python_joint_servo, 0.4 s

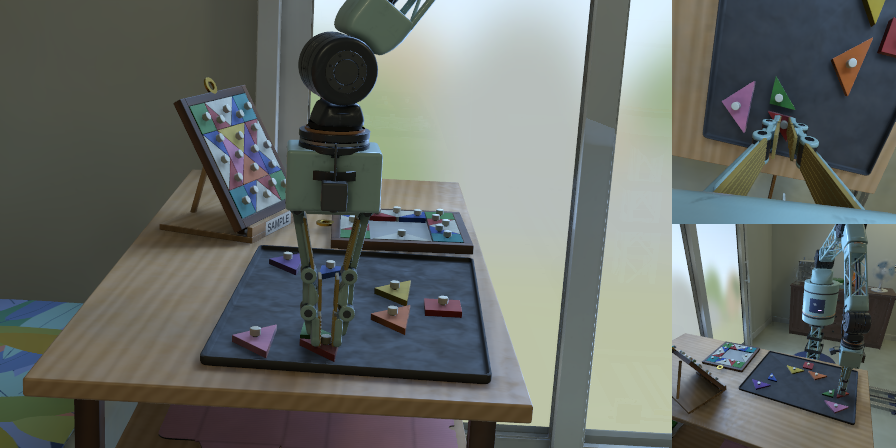R joints -17 67 76 0 37 102, 923 279 799, 0 0 -100, -100 -9 0, 14. Torso joints 242. Camera 863 1669 1293, 4 -97 -25, -100 -5 4
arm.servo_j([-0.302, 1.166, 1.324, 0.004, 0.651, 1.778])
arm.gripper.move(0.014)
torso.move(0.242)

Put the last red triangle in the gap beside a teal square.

arm.servo_j([-0.302, 1.144, 1.337, 0.004, 0.660, 1.777])
arm.gripper.move(0.009)
